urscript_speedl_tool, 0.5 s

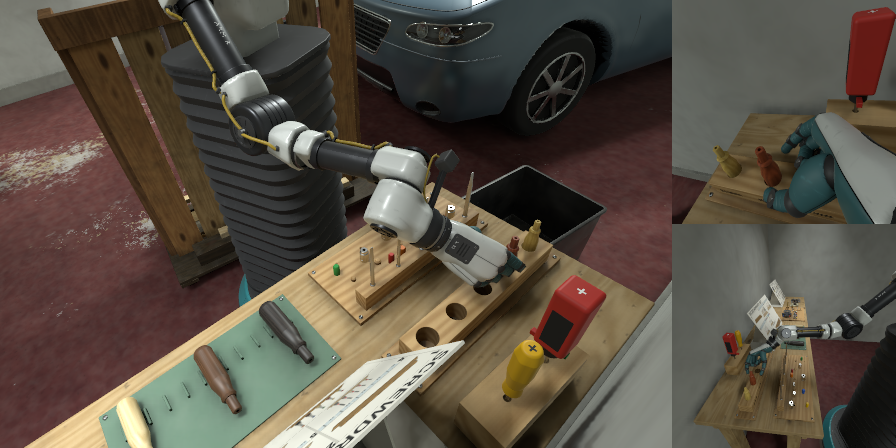R 235 510 445, 59 68 44, 59 0 -81, 30, tips 15 15 125, 15 78 126, 6 43 74, -10 40 66, -21 39 60. Base. Camera 598, -6 68 73, 100 9 0

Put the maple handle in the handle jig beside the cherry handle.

speedl(in_tool([-0.143, -0.046, -0.165, -0.35, -0.36, 0.39]), a=5)
rq_move(175)
set_thumb([0.000, 0.000, 0.000])
set_index([0.000, 0.000, 0.000])
set_middle([0.000, 0.000, 0.000])
set_ring([0.000, 0.000, 0.000])
set_little([0.000, 0.000, 0.000])
set_base([0.000, 0.000, 0.000])
